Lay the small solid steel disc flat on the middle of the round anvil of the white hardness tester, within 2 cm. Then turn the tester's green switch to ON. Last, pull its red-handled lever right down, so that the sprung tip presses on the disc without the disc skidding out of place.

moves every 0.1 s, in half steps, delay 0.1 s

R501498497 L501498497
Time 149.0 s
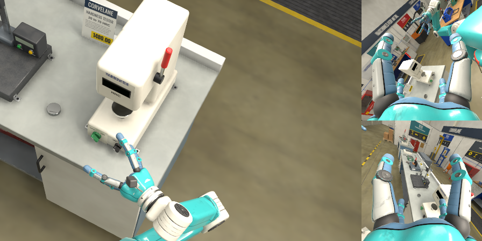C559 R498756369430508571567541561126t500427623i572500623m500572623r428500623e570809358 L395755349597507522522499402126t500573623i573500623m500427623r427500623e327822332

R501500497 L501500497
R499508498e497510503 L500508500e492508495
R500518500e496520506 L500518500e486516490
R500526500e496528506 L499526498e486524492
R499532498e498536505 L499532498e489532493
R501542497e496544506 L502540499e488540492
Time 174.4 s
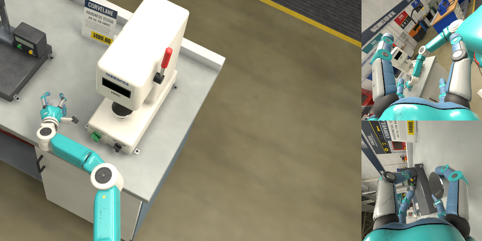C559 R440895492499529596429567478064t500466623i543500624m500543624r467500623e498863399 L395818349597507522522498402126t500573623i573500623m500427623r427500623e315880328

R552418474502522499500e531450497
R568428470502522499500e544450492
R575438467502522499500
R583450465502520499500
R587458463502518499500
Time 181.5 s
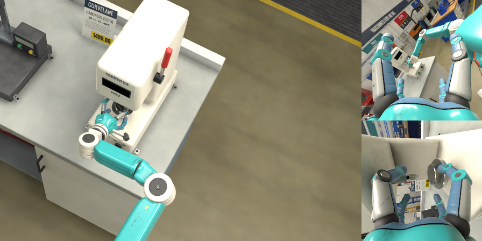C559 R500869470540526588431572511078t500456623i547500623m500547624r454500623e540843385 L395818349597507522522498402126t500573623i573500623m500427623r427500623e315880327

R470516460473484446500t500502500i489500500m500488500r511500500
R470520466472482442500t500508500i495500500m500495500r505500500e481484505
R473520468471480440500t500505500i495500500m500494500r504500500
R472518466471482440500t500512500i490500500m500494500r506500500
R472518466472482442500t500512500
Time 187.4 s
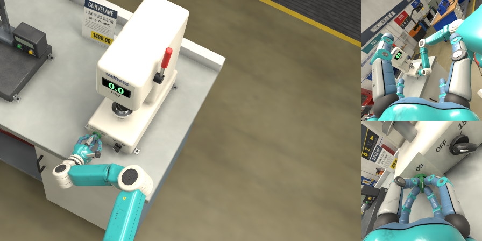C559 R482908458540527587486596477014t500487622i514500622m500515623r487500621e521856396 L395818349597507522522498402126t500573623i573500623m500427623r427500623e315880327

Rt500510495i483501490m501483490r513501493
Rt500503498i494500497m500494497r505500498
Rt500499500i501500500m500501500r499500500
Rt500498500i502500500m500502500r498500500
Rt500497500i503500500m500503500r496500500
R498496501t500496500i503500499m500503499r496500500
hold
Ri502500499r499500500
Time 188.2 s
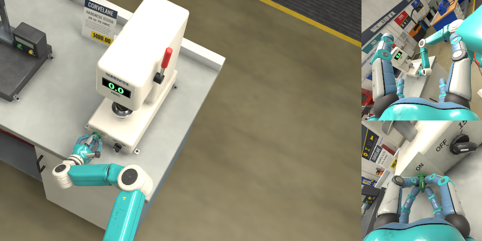C559 R481908459540527587485596477022t500484622i517500623m500519623r484500621e521856396 L395818349597507522522498402126t500573623i573500623m500427623r427500623e315880327

Ri502500500m500501500
R499496498i501500500
R499494496t500498501i502500501m500502500r498500501
R495492487t500497501i502500501m500503500r496500501e489484500
R490488478t500493501i505500501m500506500r493500502e481472501
R487482471t500487500i512500500m500512500r486500501e478466500
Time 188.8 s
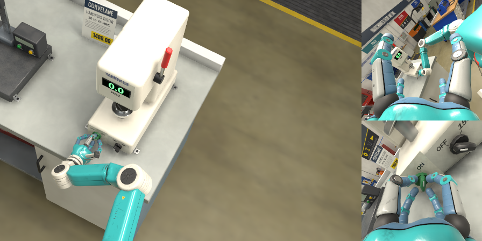C559 R480907457540527587485596477029t500480622i521500623m500522623r481500622e520855396 L395818349597507522522498402126t500573623i573500623m500427623r427500623e315880328

R488478468t500489500i512500500m500510500r488500501e482468498
R489474470i509500500e490474497
R488476475e490476497
R494484483i501500500r498500500e489480498
Re496494500
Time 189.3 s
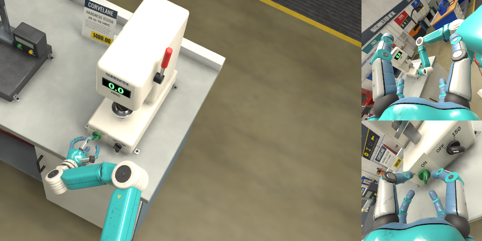C559 R477902450540527587485596477052t500468623i533500623m500533623r468500623e516847396 L395818349597507522522498402126t500573623i573500623m500427623r427500623e315880327

hold
hold
hold
R500492500 L501492497
R502484499e511502500 L501484497e499486496
R501474497e515500499 L501476497e497478493
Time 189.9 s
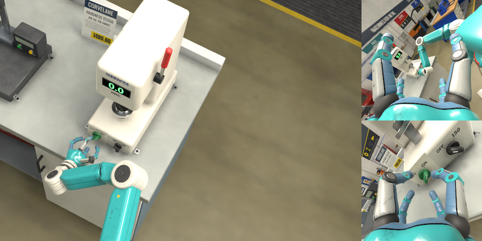C559 R477901450540527587485596477052t500468623i533500623m500533623r467500623e515846395 L395818349597507522522498402126t500573623i573500623m500427623r427500623e315879328

R503466497e513492500 L502470495e497472493
R501462497e510486498 L500464496e500466494
R500454500e510478498 L499454498e500456494
R500448500e509472496 L501448497e500450494
R501442497e511468496 L501442497e500446496
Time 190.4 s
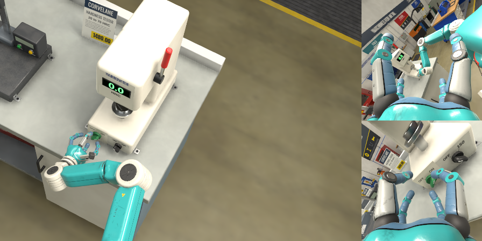C559 R477892450540527587485596477052t500468623i533500623m500533623r467500623e519842395 L395809348597507522522499402126t500573623i573500623m500427623r427500623e315870326

R501446497e509468496 L501446497e500450496
R501450497e506468498 L502452499e500454496
R499454498e503468497 L500454500e500456496
R499458498e504470499 L499458498e500460496
R501460497e504470499 L501458497e500462496
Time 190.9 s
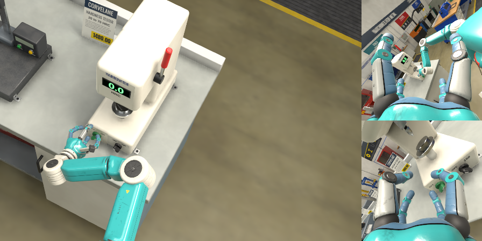C559 R477878450540527587485596477052t500468623i533500623m500533623r467500623e521833394 L395795348597507522522499402126t500573623i573500623m500427623r427500623e315856325

R502452499e504466499 L501452497e500456496
R502448499e504464499 L501450497e499452496
R501454497e504468499 L501456497e499458496
R501460497e502470499 L501458497e501462497
R501458497e502468499 L499456498e501460497
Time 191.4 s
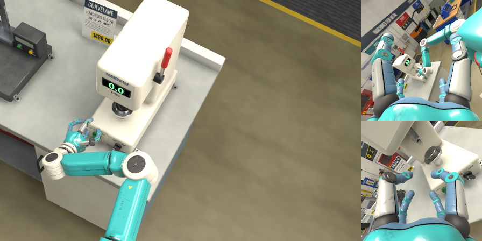C559 R477866450540527587485596477052t500468623i533500623m500533623r467500623e522824393 L395783348597507522522498402126t500573623i573500623m500427623r427500623e315844324

R499452498e502466499 L499454498e499456498
R499462498e502472499 L501462497e499464496
R502462499e502472499 L501462497e499464498
R502462499e502472499 L501462497e499466498
R501462497e502474499 L501462497e499466498
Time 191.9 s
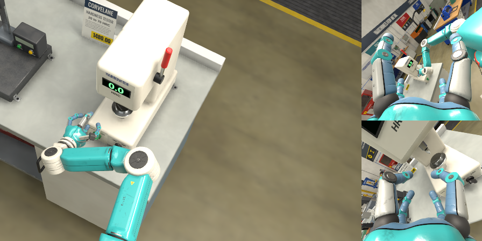C559 R477856450540527587485596477052t500468623i533500623m500533623r467500623e523816393 L395773349597507522522498402126t500573623i573500623m500427623r427500623e315834323

R501462497e502472499 L501462497e499466498
R501462497e502472499 L501462497e499466498
R499462498e502474499 L501464497e499466498
R499464498e502476499 L501464497e499468498
R501464497e502474499 L499462498e499466498
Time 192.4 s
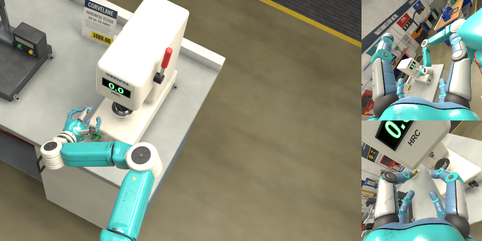C559 R477846450540527587485596477052t500468623i533500623m500533623r467500623e523808393 L395763349597507522522498402126t500573623i573500623m500427623r427500623e315824323

R502460499e502472499 L499460498e499464498
R502458499e502472499 L501460497e499462498
R501458497e502472499 L501460497e499462498
R501458497e502472499 L501460497e499462498
R499458498e502472499 L501458497e499460498
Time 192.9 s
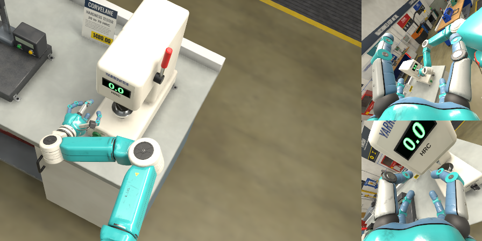C559 R477836450540527587485596477052t500468623i533500623m500533623r467500623e524801392 L395753349597507522522498402126t500573623i573500623m500427623r427500623e315814323

R501460497e502474499 L501458497e499460498
R501464497e502476499 L501464497e499466496
R502472499e502480499 L501474497e498476494
R502482499e500486500 L501482497e499482496
R501490497
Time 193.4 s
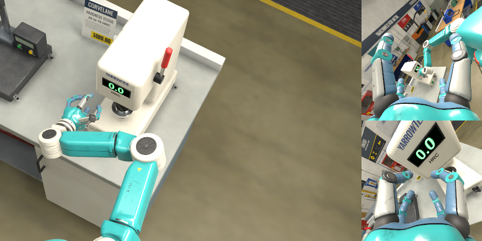C559 R477827450540527587485596477052t500468623i533500623m500533623r467500623e525794392 L395744348597507522522498402126t500573623i573500623m500427623r427500623e314804322

hold
hold
L499494498
hold
L501496497
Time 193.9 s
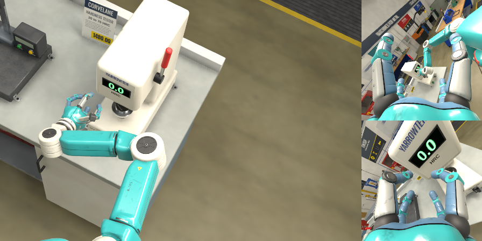C559 R477827450540527587485596477052t500468623i533500623m500533623r467500623e525793392 L395743349597507522522498402126t500573623i573500623m500427623r427500623e314803322

R506480498499496503500e514480497
R516458498500490506500e536464488
R526436496500484511500e557450476
R537420495497478516500e580448461
R544410496496476518500e589444447
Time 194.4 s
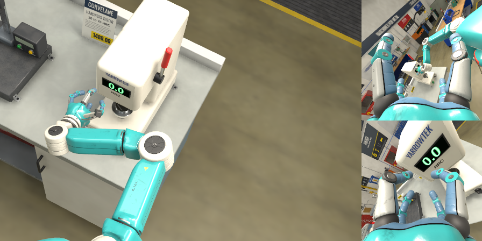C559 R480819450533529590482595476052t500468623i533500623m500533623r467500623e532786390 L395743349597507522522499402126t500573623i573500623m500427623r427500623e314803322

R549400499499474520500
R551404500497472520500
R556402502497472520500
R561408503495472521500
R568412504496472523500
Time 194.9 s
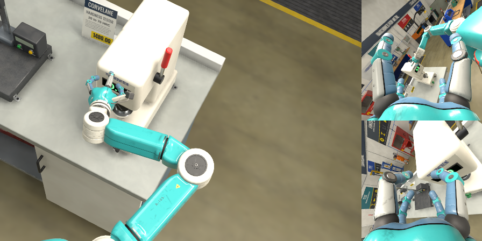C559 R492795451505536593473590466052t500468623i533500623m500533623r467500623e556772371 L395743349597507522522498402126t500573623i573500623m500427623r427500623e314803322

R574420509495472526500
R580430513495474526500
R583444516494476524500
R584462520493480522500
R586480523493484522500
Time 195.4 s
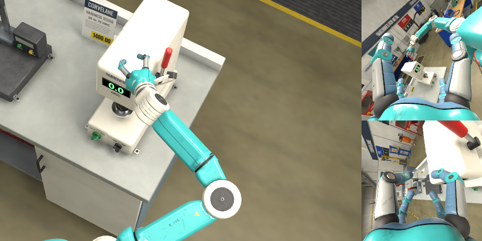C559 R512776454475540588464580453052t500468623i533500623m500533623r467500623e569765350 L395743348597507522522498402126t500573623i573500623m500427623r427500623e314803322

R589496526493486520500
R590512528494488517500
R583526528496492517500
R569532525496496512500
R550528520497498508500
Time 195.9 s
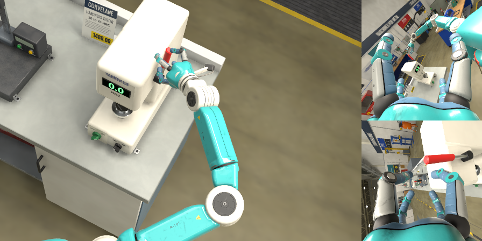C559 R535777462458540582456570443052t500468623i533500623m500533623r467500623e571766347 L395743349597507522522498402126t500573623i573500623m500427623r427500623e314803322

R532522511498500505500
R514510503
R504500499
hold
hold
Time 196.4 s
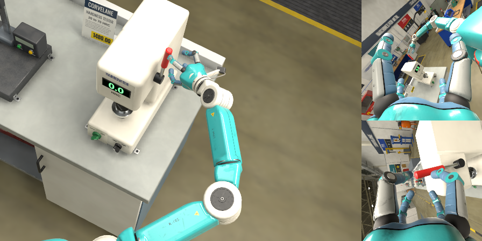C559 R543783465456539581453566442052t500468623i533500623m500533623r467500623e570768349 L395743349597507522522498402126t500573623i573500623m500427623r427500623e314803322

R493506511
R486516525
R482522537e484508538
R479524542e479506542
R477520541e479514542
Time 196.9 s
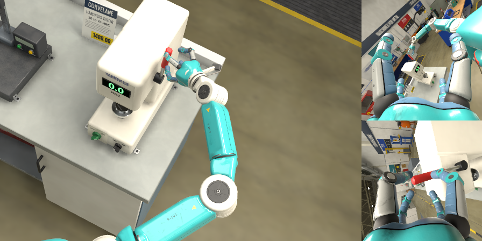C559 R540786471456539581453566442052t500468623i533500623m500533623r467500623e568769354 L395743349597507522522498402126t500573623i573500623m500427623r427500623e314803322

R479518536500500500500t500503500i496500500m500497500r504500500e480516537
R484516532m500496500r505500500
R485510527t500504500i495500500
R490506514500500500500t500504500i495500500m500496500r505500500
R499500503i496500500m500496500r505500500
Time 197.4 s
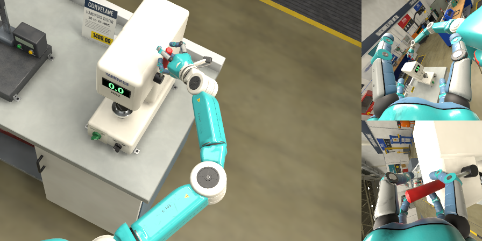C559 R534792480455540580454566441045t500471623i529500623m500530623r472500623e562773364 L395743349597507522522498402126t500573623i573500623m500427623r427500623e314803322

Rt500503500i496500500m500496500r505500500
Rt500503500i496500500m500496500r505500500
Rt500503500i496500500m500496500r505500500
Rt500503500i496500500m500496500r505500500
Rt500503500i495500500m500496500r505500500
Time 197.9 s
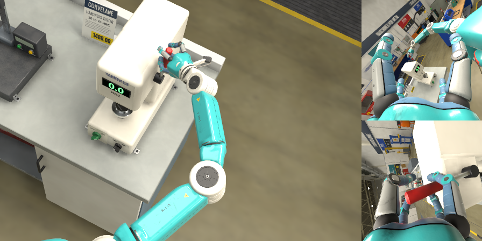C559 R534792480455540580453566441035t500476622i523500623m500525623r478500623e562773365 L395743349597507522522498402126t500573623i573500623m500427623r427500623e314803322

Rt500503501m500496500r505500500
Rt500503501i495500500m500501500r505500500
Rt500504500i495500500r505500500
R499498492506500498500t500505500i495500500r505500500
R493500481511500496500t500505500i495500500r505500500
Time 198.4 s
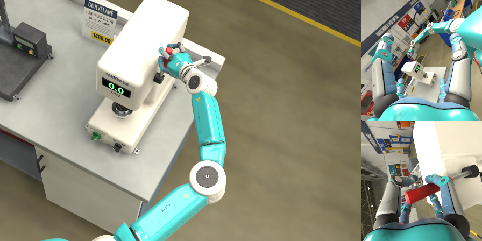C559 R534792480456539581454567442030t500481623i517500623m500524623r485500623e562773365 L395743349597507522522498402126t500573623i573500623m500427623r427500623e314803322

R486502469518500491500t500505500i494500500r505500500
R479506456525500486500t500505500i492500499r505500500
R477510451525498486500t500502499i490500497m500498500r503500499
R477512455522498490500t500513493i476500486m500482492r517500489
R480514463520498490500t500522485i463500472m500468481r529500476
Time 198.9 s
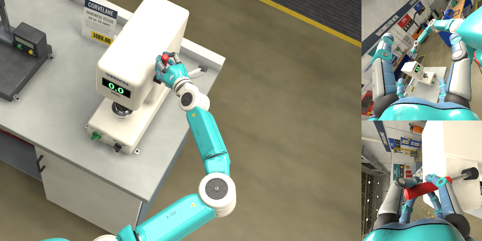C559 R531793473459526587460581457025t500485624i518500626m500524623r490500623e568772356 L395743349597507522522498402126t500573623i573500623m500427623r427500623e314803322

R479514467516500492500t500526480i457500461m500463473r535500466
R485512471514500492500t500520485i462500466m500467475r530500471
R498506471512500493500t500519486i469500472m500474480r527500475
R501506468511500494500t500519486m500478483r526500476
R499508470509500495500
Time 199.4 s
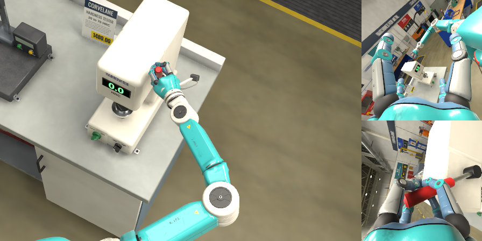C559 R527796468459515590466589469003t500493619i507500620m500509617r499500617e572777351 L395743349597507522522498402126t500573623i573500623m500427623r427500623e314803322

R502508471511500494500r526500475
R499514468514500492500t500520485i469500472m500477482e516546481
R495524457523502487500e521578475
R494534451529502485500t500517487i471500475m500480484r524500478e520602467 Le500500500
R496540450532502484500t500511492i478500484m500487491r517500486e511620466
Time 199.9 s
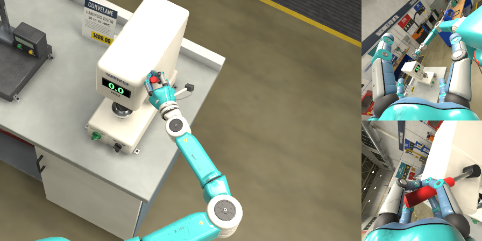C559 R524800461460504592474595485002t500493619i507500620m500509618r499500618e575788347 L395743349597507522522498402126t500573623i573500623m500427623r427500623e314803322

R499544451532502484500t500505496i486500491m500495497r509500494
R500548455532502484500t500499500i496500497m500504501r501500500
R502552461531502486500t500495502i501500500m500509503r495500503
R506556464531502486500
R506560470529502485500t500497501m500504501
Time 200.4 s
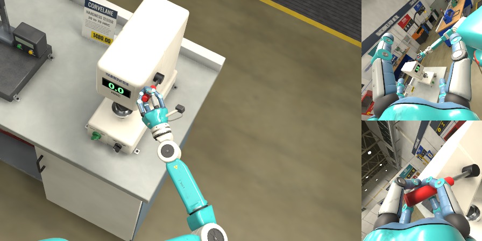C559 R520808452459480589487598516014t500489621i510500622m500516621r496500620e572824340 L395743349597507522522498402126t500573623i573500623m500427623r427500623e314803322

R505562474527502486500t500508495i484500490m500487493r511500492
R506558481523502487500t500519488i471500478m500472482r526500479
R508550486520502490500t500524482i464500467m500464472r532500469
R510542488516502492500t500517487i468500472m500469477r527500475
R514540486514502492500t500511492i476500482m500479486r519500485
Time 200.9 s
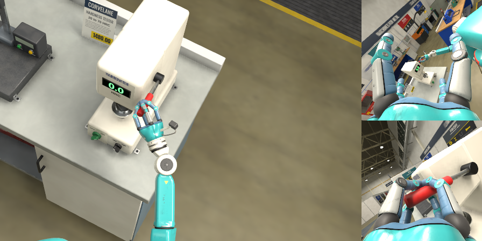C559 R517819448456464582498592540007t500493618i507500620m500513619r499500618e543859335 L394743349597507522522498402126t500573623i573500623m500427623r427500623e314803322

R516540485514502492500t500505497i485500491m500490495r509500494
R516540485515502494500t500498501i494500497m500499500r501500500
R517540487513502495500t500494502i501500500m500505502r494500503
R515538490511502494500t500494502i499500500m500503501
R516536492505502496500t500496501i497500499
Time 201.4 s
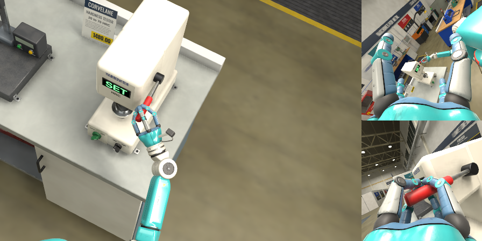C559 R517824447453454575505584554015t500489620i512500623m500517622r496500620e529864337 L394743348597507522522498402126t500573623i573500623m500427623r427500623e314803322

R516532496500502500500t500508496i481500489m500487493r511500493
Rt500519488i464500473m500472482r526500479
Rt500524483i457500461m500466473r533500469
hold
R516526496t500517488i464500468m500474479r525500476
